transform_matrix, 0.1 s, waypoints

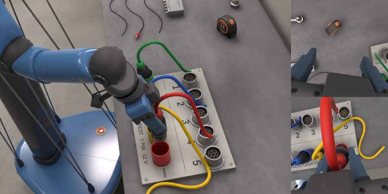R 542 -295 184, 34 15 -93, 40 -92 0, 37. L 571 232 239, 24 0 -97, 0 -100 0, 94. Base. Camera 737 -829 922, -25 61 -75, 96 26 -10
right matrix: 0.850 0.401 0.341 0.542 0.371 -0.916 0.152 -0.295 0.374 -0.002 -0.928 0.184; gripper: 0.037
left matrix: 0.971 -0.003 0.240 0.571 -0.003 -1.000 0.001 0.232 0.240 -0.001 -0.971 0.239; gripper: 0.094
base: 0.000 0.000 0.000

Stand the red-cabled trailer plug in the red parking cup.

right matrix: 0.850 0.400 0.344 0.539 0.371 -0.917 0.148 -0.296 0.374 0.001 -0.927 0.146; gripper: 0.000
left matrix: 0.974 -0.003 0.227 0.570 -0.003 -1.000 -0.001 0.232 0.227 0.001 -0.974 0.239
